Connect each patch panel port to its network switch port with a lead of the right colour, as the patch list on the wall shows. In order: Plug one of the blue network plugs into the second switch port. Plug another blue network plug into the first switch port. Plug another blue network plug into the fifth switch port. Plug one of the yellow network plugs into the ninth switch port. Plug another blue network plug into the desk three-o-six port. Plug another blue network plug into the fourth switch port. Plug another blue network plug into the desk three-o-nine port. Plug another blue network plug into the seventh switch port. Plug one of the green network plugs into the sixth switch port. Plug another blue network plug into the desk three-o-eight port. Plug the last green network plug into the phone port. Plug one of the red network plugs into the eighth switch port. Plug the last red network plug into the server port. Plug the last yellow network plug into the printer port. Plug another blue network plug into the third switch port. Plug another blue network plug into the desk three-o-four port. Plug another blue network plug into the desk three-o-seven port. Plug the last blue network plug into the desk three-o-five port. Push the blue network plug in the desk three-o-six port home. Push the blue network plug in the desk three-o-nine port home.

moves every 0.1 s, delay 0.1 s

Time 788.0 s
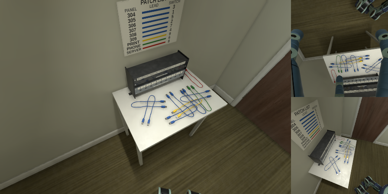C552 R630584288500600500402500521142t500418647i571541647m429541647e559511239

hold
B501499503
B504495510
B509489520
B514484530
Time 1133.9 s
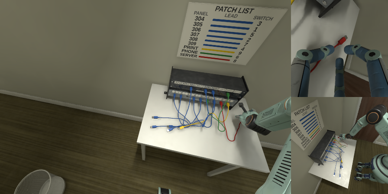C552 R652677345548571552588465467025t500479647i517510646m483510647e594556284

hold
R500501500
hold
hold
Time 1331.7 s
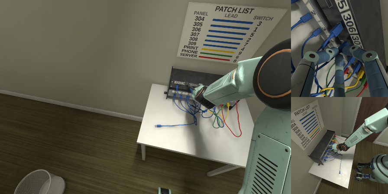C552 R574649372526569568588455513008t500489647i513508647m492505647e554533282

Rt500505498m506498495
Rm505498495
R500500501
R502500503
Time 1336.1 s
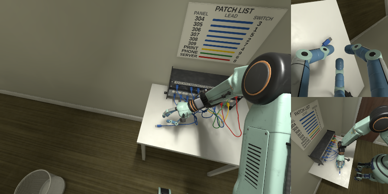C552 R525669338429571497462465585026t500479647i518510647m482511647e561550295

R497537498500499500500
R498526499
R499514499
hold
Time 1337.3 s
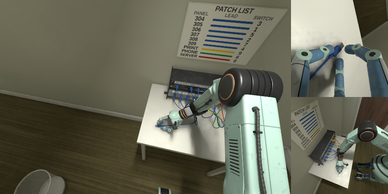C552 R518686338428569496461464585026t500479647i518510647m482510647e559564303

R496505500
hold
hold
R500503500t500502501i496498500m504497500
R500504500
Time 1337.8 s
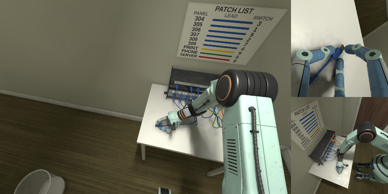C552 R517687338428569496461464585023t500482645i517510647m483511646e558565304

Rt500502501i496498500
Ri495498500
Rt500499500i497498498m502497498
Rt500502499i494496496m506495496
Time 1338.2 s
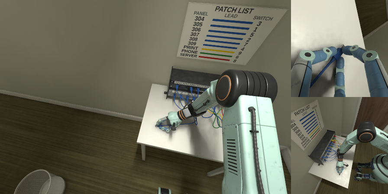C552 R517688338428569496461464585014t500485645i512507646m486509647e558565304

Rt500505497i491495494m511492494
Rt500507497i491495494m512492493
Rt500507497i493496496
R500501501i496498498m509491494
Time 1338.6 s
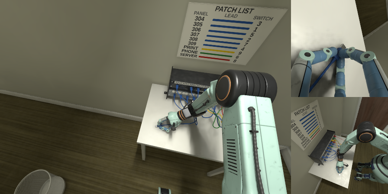C552 R517688338428569496461464585007t500487644i506503641m489509645e558565304

Rm509490494
hold
hold
R502494501500501500500t500509496i494496497m512488492
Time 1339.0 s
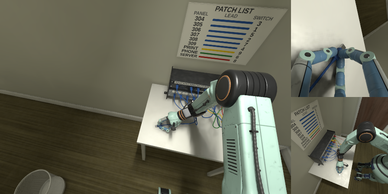C552 R517688338428569496461464585007t500487644i505503642m489509645e558565304

R503487501500503500500i494496496m513488491
R503481500501511500500t500509496i497498498m510489493
R503478499500519499500t500507497i501500501m508490495
R503475500500525499500
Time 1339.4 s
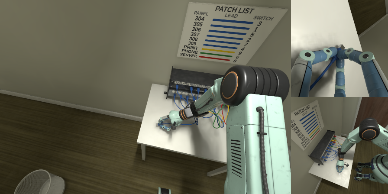C552 R519681338429570508475464590006t500486645i504502641m489508646e559556300

R504473501500529500500
R508471503500531500500m508489494
R511470505500530500500
R514469507500530500500
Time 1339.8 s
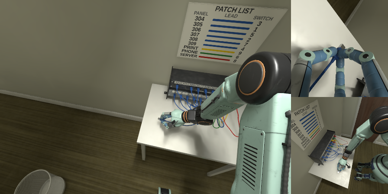C552 R522668340439570537515464592006t500486645i505502642m489508646e557541290

R516468509500530500500i499500499m507489494
R517468511500530500500t500509496i498499499m509488493
R518470513500530500500t500511495i496498498m511487492
R519474515500529500500t500512494i495497497m512486490
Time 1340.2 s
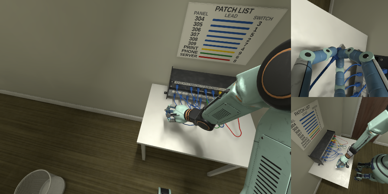C552 R530655346461570560554465577006t500486645i504502642m488508646e553529278

R521477517501528500500
R521482519501526500500
R521487520501524500500i497498498
R521490522502523500500
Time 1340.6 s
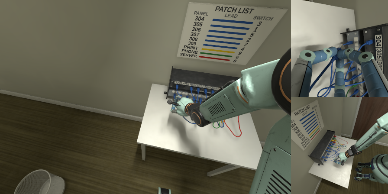C552 R540647354487570570579465550005t500486645i503501641m488507646e549524272

R521493525503523500500
R520499530504521499500
R519505533506518499500m512485490
R516510534507514499500
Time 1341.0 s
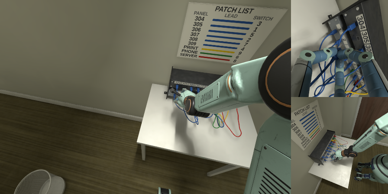C552 R549646365509566575590463522005t500486645i503501641m488507646e547528277

R513511532507510498500
R509507527t500513493i498498499
R505502520502502499500
R502500511t500511495i501500501m510486492
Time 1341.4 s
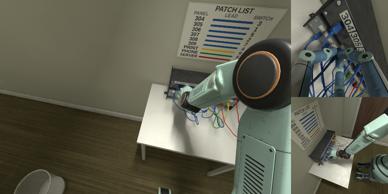C552 R554649377517561577591460511005t500486645i503501641m488507646e547535284

Rt500508496i504502502m507488494
hold
Rt499509495m508488493
Rt500505497i501501500m505493496
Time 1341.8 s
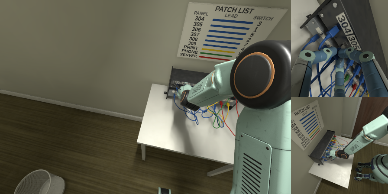C552 R554649378517561577591460511008t500486645i506503643m488507646e547535285

hold
hold
R503500504496503499500
R504500507492505498500
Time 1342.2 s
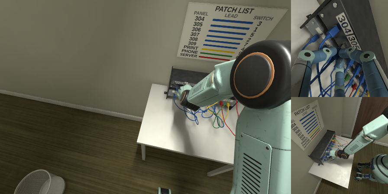C552 R554649378519562576591460510008t500485645i506503642m488508646e546535285

R501500505493504498500t500507497i499500500m506493496
Rt500506497i500501500
hold
Rm505493496
